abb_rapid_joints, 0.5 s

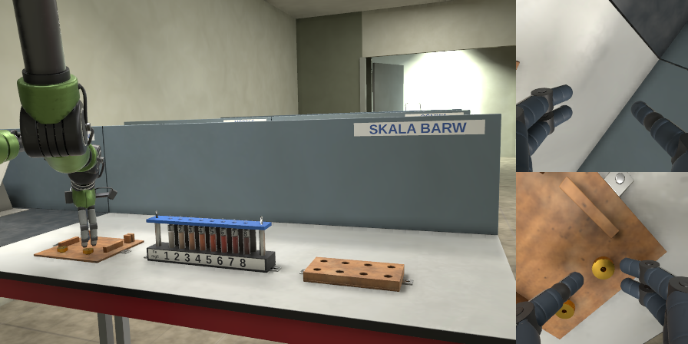R joints -61 13 70 12 -44 160, 323 244 49, 0 0 -100, -27 -96 0, 37, tips 0 -28 146, 12 26 147, -12 26 147. L joints 35 -15 109 -29 -29 -141, 436 508 167, 39 31 -87, 48 73 48, 60, tips 0 39 145, 12 -38 147, -12 -38 146. Torso joints 767. Base. Camera -157 -962 363, 67 73 -12, 73 -68 -4
T_ROB_R: MoveAbsJ [-60.7,12.6,70.5,12.4,-44.5,160.3], vmax, fine, tool0;
T_ROB_R: g_MoveTo 36.8;
T_ROB_R: Set_thumb [0.0,-27.6,145.5];
T_ROB_R: Set_index [11.5,26.2,146.7];
T_ROB_R: Set_middle [-11.5,26.4,146.8];
T_ROB_L: MoveAbsJ [35.1,-14.7,109.5,-28.7,-29.1,-140.8], vmax, fine, tool0;
T_ROB_L: g_MoveTo 59.7;
T_ROB_L: Set_thumb [0.0,38.9,145.4];
T_ROB_L: Set_index [11.5,-37.9,146.7];
T_ROB_L: Set_middle [-11.5,-37.9,146.4];
Set_torso [767.1];
Set_base [0.0,0.0,0.0];

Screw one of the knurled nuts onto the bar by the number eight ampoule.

T_ROB_R: MoveAbsJ [-60.6,13.3,66.2,13.8,-41.3,158.4], vmax, fine, tool0;
T_ROB_R: g_MoveTo 26.7;
T_ROB_R: Set_thumb [0.0,-23.1,145.5];
T_ROB_R: Set_index [11.5,21.2,146.7];
T_ROB_R: Set_middle [-11.5,21.4,146.8];
T_ROB_L: MoveAbsJ [34.9,-14.7,109.4,-29.0,-29.2,-140.4], vmax, fine, tool0;
T_ROB_L: g_MoveTo 60.8;
T_ROB_L: Set_thumb [0.0,39.6,145.4];
T_ROB_L: Set_index [11.5,-38.8,146.7];
T_ROB_L: Set_middle [-11.5,-38.8,146.5];
Set_base [-0.1,0.0,0.0];
